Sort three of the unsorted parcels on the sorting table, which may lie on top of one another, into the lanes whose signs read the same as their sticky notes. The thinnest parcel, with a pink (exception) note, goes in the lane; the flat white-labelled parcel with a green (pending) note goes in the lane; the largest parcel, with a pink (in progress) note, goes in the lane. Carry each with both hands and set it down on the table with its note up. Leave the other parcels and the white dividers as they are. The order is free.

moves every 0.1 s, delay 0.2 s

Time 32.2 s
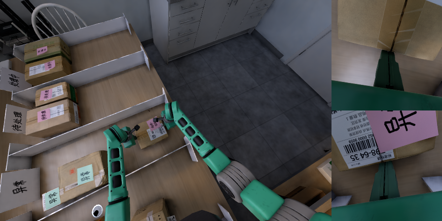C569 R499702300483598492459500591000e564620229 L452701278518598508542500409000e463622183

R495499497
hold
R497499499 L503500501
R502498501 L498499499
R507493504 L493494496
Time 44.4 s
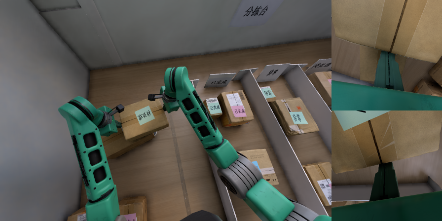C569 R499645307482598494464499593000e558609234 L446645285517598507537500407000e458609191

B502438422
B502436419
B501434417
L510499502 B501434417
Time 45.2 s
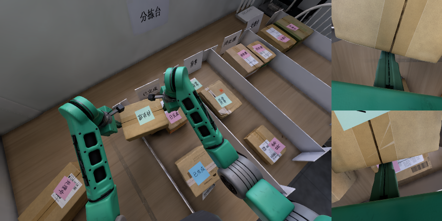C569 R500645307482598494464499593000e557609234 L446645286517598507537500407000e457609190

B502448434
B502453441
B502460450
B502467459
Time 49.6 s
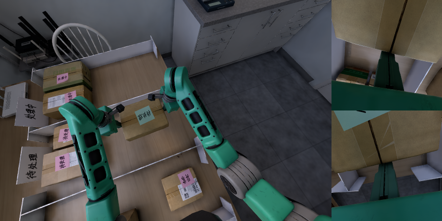C569 R500645307482598494464499593000e561609234 L446645286516598507536500407000e459609193

hold
hold
hold
R493500495 L509500502
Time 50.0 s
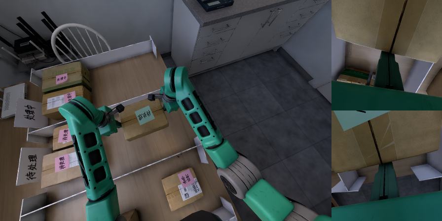C569 R499645307482598494464499593000e561609235 L446645286516598507536500407000e460609194

R493509494 L509508502
R493520494 L510519501
R493532494 L510532500
R493540494 L510541500
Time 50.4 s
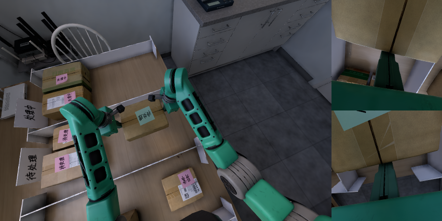C569 R500647306482598494464499593000e561610234 L446647286517598507536500407000e460609193

R493547493 L510548500
R493550493 L510551501
R493551494 L510552502
R493551495 L510551502
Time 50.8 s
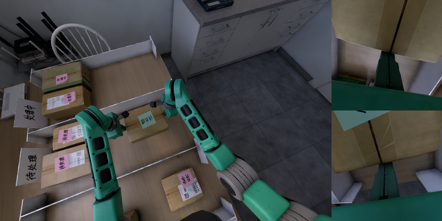C569 R500664306483598494464500593000e563615232 L446664285517598507536500407000e460614191

R492547495 L509547502
R492542495 L509543502
R492536496 L509536503
R492530497 L509531503
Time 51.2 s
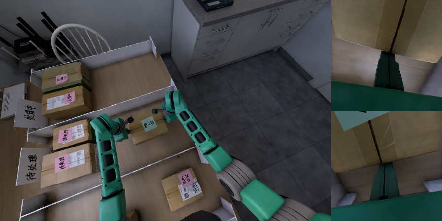C569 R500684305483598493464500593000e564619231 L446684284517598507536500407000e461619189

R492523497 L509523504
R492517497 L508519503
R492512497 L508512503
R492507497 L508508503
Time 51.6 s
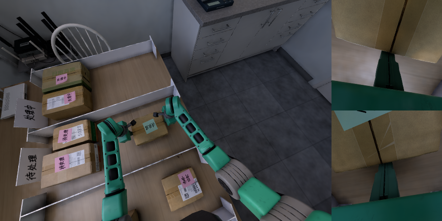C569 R500696305483598494464500593000e563621231 L446695284517598507536500407000e461621189

R492503497 L508504503
hold
hold
R498498500 L503500501
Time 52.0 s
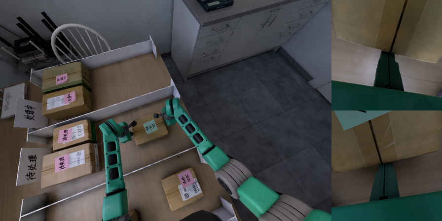C569 R500699305482598494464500593000e563622231 L446699284517598507536500407000e461622190

R503495502 L497497499
R507486503 L493488497
R509474504 L491474497
R508456503 L492455497
R507439504 L494439499
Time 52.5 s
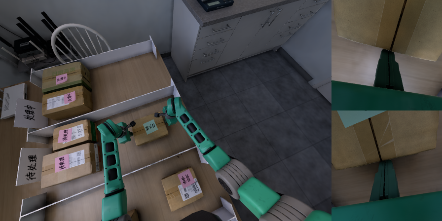C569 R501697305480598493464499593000e564622231 L445697284519598508536500407000e460622189

R508430508 L491430499
R512431513499499500500 L488431499499499500500
R518441521499498500500 L483441500499498499500
R523452527499497500500 L481452501499498498500
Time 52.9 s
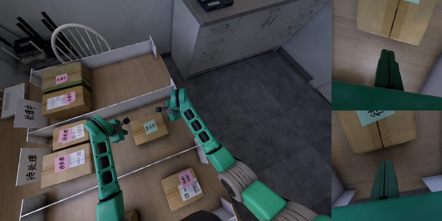C569 R504676307480598493464499593000e565619230 L442676283519598508536501407000e460619188

R524465528498497501500 L480465501500498498500
R522473525 L481473500500498499500
R517481520499498500500 L485481500500498499500
R512487514 L489486500
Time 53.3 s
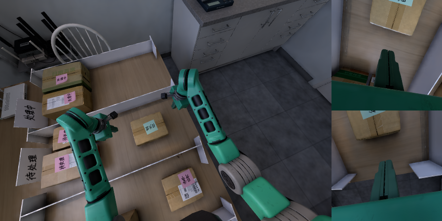C569 R512656316479597492461499592000e564613237 L436656283520598509539500408000e457614191

R507492509500499500500 L494493500
hold
hold
L500500500500499500500
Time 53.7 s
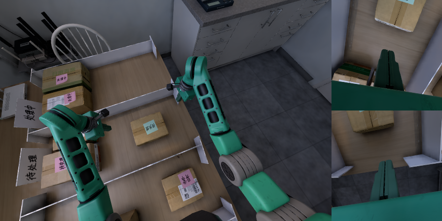C569 R517650322479597490459500591000e564610242 L431650283521597509540500408000e455611193

hold
hold
L500500500
B499501501
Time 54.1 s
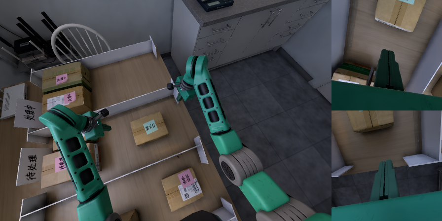C569 R518650322479597490459500591000e564610242 L431650283521597509541500409000e455611193

B497504505
B494507510
B491511516
B488516521
B485520526
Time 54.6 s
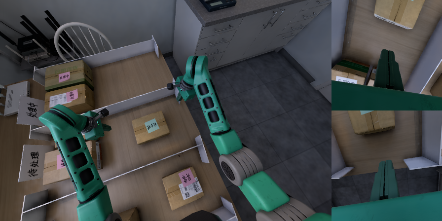C569 R518650323479597490459500591000e565610243 L431650283521597509541500409000e455611194

B482523532
B478526537
B475529541
B473533546
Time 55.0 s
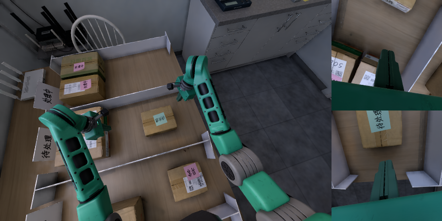C569 R518650323479597490459500591000e566610243 L431650283521597509541500409000e456611196

B470536551
B467539556
B464542559
B462544563
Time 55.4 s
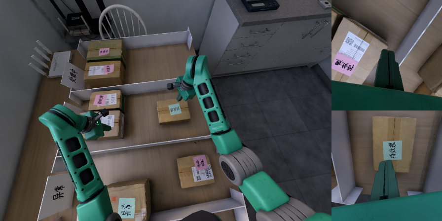C569 R518650323479597490459500591000e566610244 L431650283521597510541500409000e456612197

B460546566
B458549570
B456551572
B455552575
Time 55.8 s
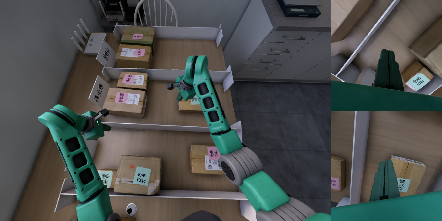C569 R518650323479597490459500591000e567610244 L431650283521597510541500409000e457612198

B453553577
B451555579
B450557581
B450557582
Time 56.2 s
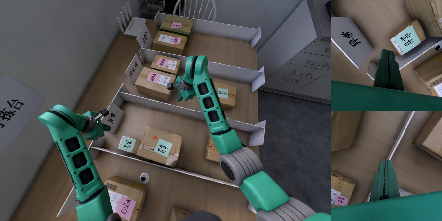C569 R518650323479597490459500591000e567610244 L431650283521597510541500409000e457612199

B449557584
B448557584
B448558585
B449558583
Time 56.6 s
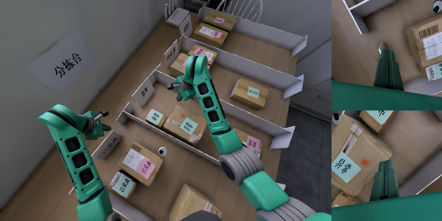C569 R518650323479597490459500591000e568610245 L431650283521597510541500409000e457612199

B450558582
B450557582
B450556581
B451555579
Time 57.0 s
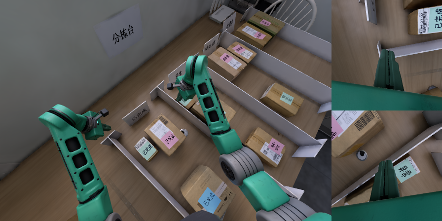C569 R518650323479597490459500591000e568610245 L431650283521597510541500409000e457612199

B453553577
B455552575
B456551573
B458548569
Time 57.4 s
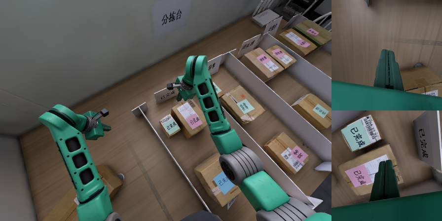C569 R518650322479597490459500591000e567610244 L431650283521597510541500409000e457612198

B460546566
B463544562
B465542559
B467539555
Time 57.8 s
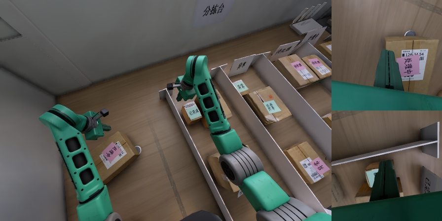C569 R518650322479597490459500591000e567610244 L431650283521597510541500409000e457611198

B470536551
B473532546
B476529541
B478526537
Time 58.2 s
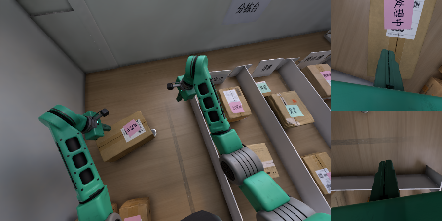C569 R518650322479597490459500591000e566610244 L431650283521597509541500409000e456611196

B482523532
B485519526
B488515521
B491511515
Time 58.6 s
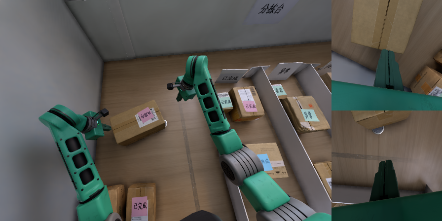C569 R518650322479597490459500591000e565610243 L431650283521597509541500409000e456611195

B494508510
B497504505
hold
hold
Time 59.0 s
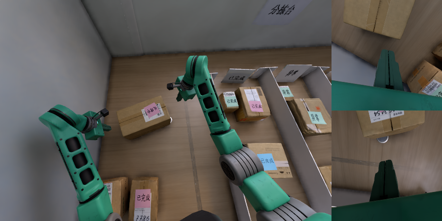C569 R518650322479597490459500591000e564610243 L431650283521597509541500409000e455611194

hold
hold
R496509503500501500500 L495508506500501500500
R493519507500502499500 L491518513500502501500
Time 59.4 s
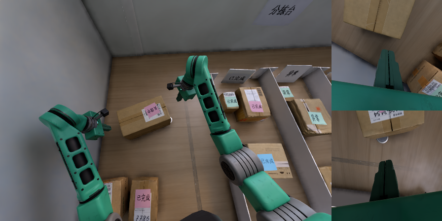C569 R518650322479597490459500591000e564610242 L431650283521597509541500409000e455611193

R489531510501502499500 L486531519499502501500
R487537510501502499500 L486538520500502502500
R489543507501502499500 L489543516500502501500
R492544505501502499500 L493542511500502501500
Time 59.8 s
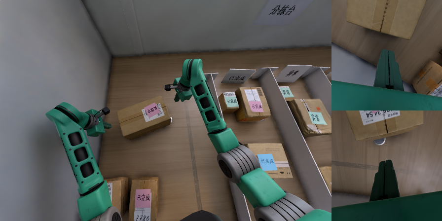C569 R515658325480598491461500592000e563611244 L427659288520598508539499408000e453612197

R495539503 L497538506
R497533501 L499533504
R498525500 L501527502
R499520499 L501519501
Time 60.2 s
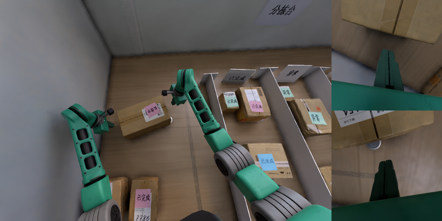C569 R512674327481598492463500593000e561615245 L425674293520598507537499407000e451613202

R499511500 L501510500
hold
hold
hold
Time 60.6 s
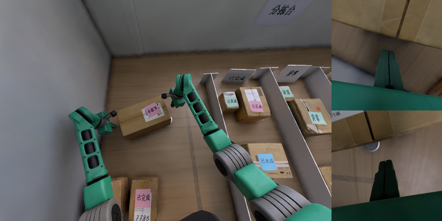C569 R511681327481598492463500593000e561616245 L425681293520598507537500407000e451614202

hold
R495500498 L503501501
R486500494 L509501504
R480499492 L514500506
R479499492 L515499506
R483500494499501500500 L513500505
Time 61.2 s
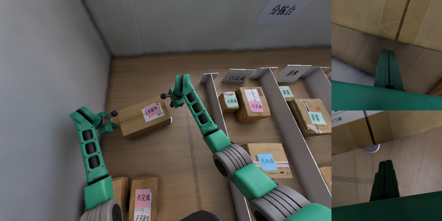C569 R509681326481598492463500593000e561616245 L426681293519598507537500407000e452615202

R488501495 L510501504
R491501495 L509500504501500500500
R490501495 L510500504
R489501495 L511501504
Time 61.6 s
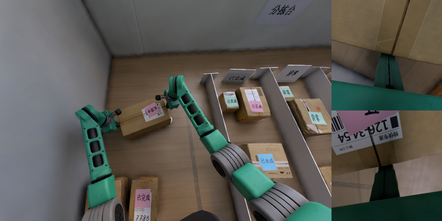C569 R503681324481598492464500593000e559616245 L431681295519598507537500407000e453615202

R489501495
L511501504
hold
hold
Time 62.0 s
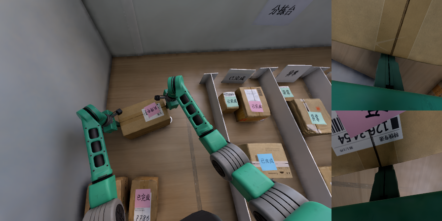C569 R503681324483598493464501593000e558616245 L431681295517598508537501407000e453615202

R489496494 L511496504
R489488494 L512488504
R488475495499499503500 L512475504
R487461497 L511461507
R487452498 L511453508
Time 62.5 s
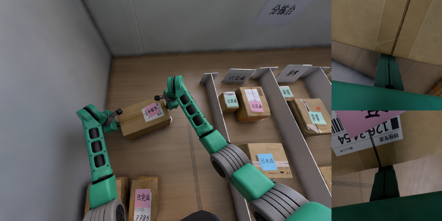C569 R503679323484598493464501593000e558616245 L431679295516598507537500407000e454615202

R487449497 L511450507
R488448496 L512450506
R488448496 L512448507
R488448497 L511448507
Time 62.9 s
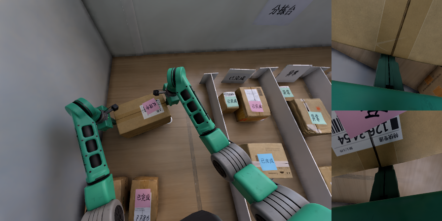C569 R503663324484598493464500593000e558613245 L431663295516599507538501407000e454612202

R488449496 L512449506
R488451496 L512451506
R488455495 L512455506
R488460495 L512460506
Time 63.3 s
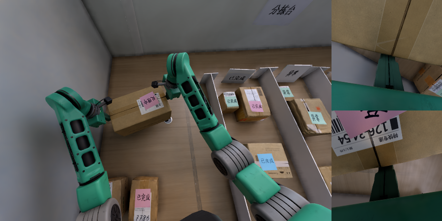C569 R503645324484598494464500593000e557608247 L431645295516599507538501407000e453607205

R488465495 L512465506
R488471495 L513471506
R488476495 L513477506
R488483495 L513484505
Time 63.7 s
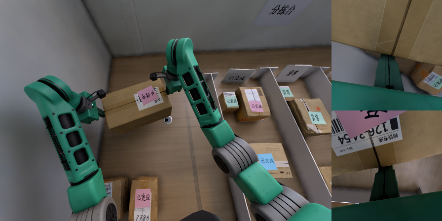C569 R503632324484598493464500593000e556602249 L431632295516599507538501407000e452601207

R488489494 L513490505
hold
L513495505
hold
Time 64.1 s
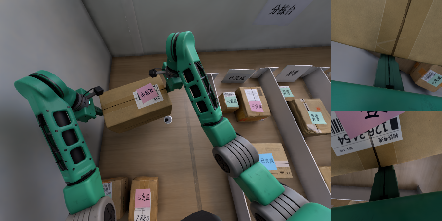C569 R503628324484599494464500593000e555599250 L431628295515599507538501407000e452598208

hold
B501496496
B502489490
B502481483
B503474476
B504467469
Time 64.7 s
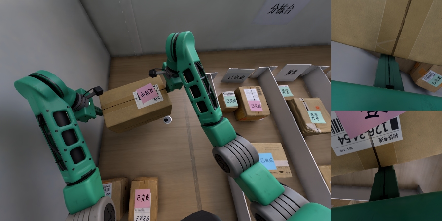C569 R502628324484598493464500593000e555599250 L430628295515599507538501407000e452598208

B505459462
B505453457
R490494496 B506447451
B506442446
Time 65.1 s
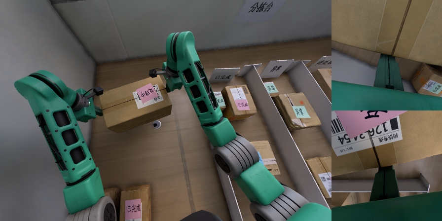C569 R503628324484598493464500593000e555599250 L430628295515599507538501407000e452598208

B506437442
B506433438
B506430435
B506429434
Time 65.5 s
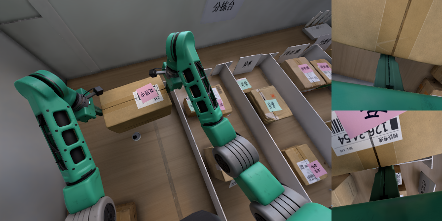C569 R503628324484598494464500593000e555599250 L430628296515599507538501407000e452598208

B506427432
B506427432
B506427432
B506428433
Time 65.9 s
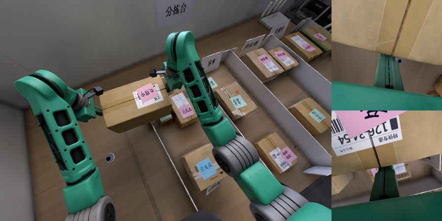C569 R503628324484598494464500593000e555599250 L431628296515599507538501407000e452598208

B506429434
B506431436
B506435440
B506440444
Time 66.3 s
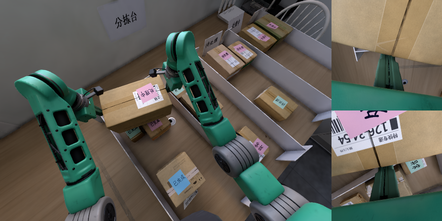C569 R503628324484598494464500593000e555599250 L431628296515599507538500407000e452598208

B506445449
B505451454
B505457459
R487495493 B504464466
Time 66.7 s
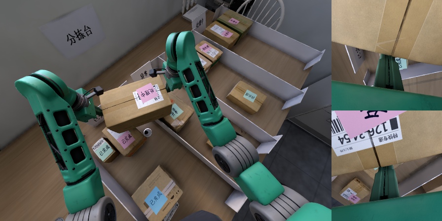C569 R503628324484598494464500593000e555599250 L431628296515599507538500407000e452598208

B504471473
B503478480
B502485486
hold
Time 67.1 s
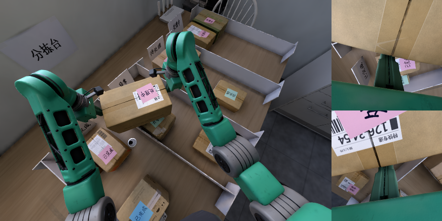C569 R503628324484598494464500593000e555599250 L431628296515599507538500407000e451598208

hold
hold
hold
hold
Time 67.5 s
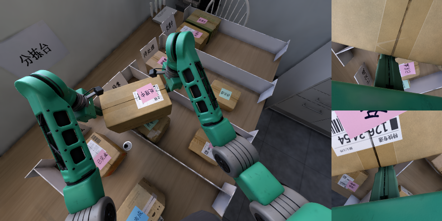C569 R503628324484599494464500593000e555599250 L431628295515599507538500407000e452598208

hold
hold
hold
hold
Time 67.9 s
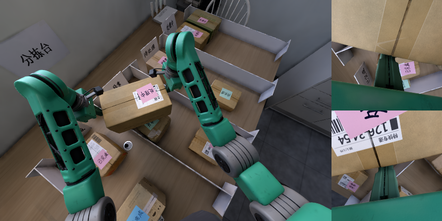C569 R503628324484599494464500593000e555599250 L431628295516599507538501407000e452598208

hold
R487494494 L514495505
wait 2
B501500499
B505498495
B511494488
B519490480
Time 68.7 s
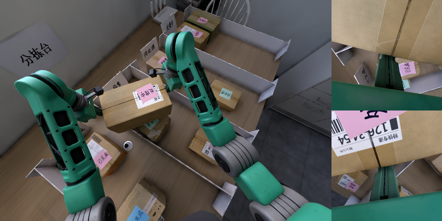C569 R503628324484599494464500593000e555599250 L431628295515599507538501407000e452598208

B526486472
B532482465
B538478459
B543475454
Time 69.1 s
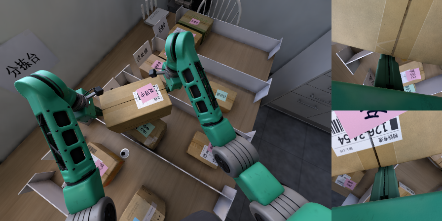C569 R503628324484599494464500593000e554599249 L431628295515599507538501407000e451598205

B548472448
L514494507 B552470442
B555467438
B558465435
